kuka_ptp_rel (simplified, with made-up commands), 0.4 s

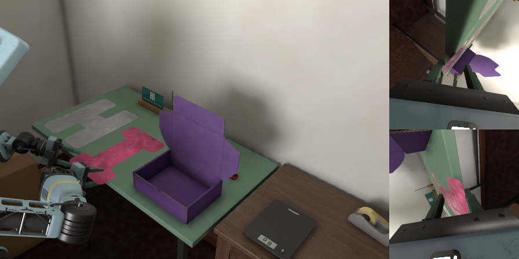R joints 98 17 -106 109 -2 -74 6, 524 40 16, 83 30 -47, -43 -17 -89, 50. L joints 16 31 -12 127 -147 32 104, 476 186 14, 81 -49 -32, 44 14 89, 51. Torso joints 374. Base. Camera 279 -1079 1000, 42 71 -56, 87 -48 5

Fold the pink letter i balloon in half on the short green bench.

R: PTP_REL {A1 -0.19, A2 -0.07, A3 -0.09, A4 -0.11, A5 -0.18, A6 -0.02, A7 0.10}
R: GRIP(48.3)
L: PTP_REL {A1 0.04, A2 0.07, A3 -0.07, A4 -0.17, A5 0.12, A6 -0.13, A7 -0.06}
L: GRIP(47.8)
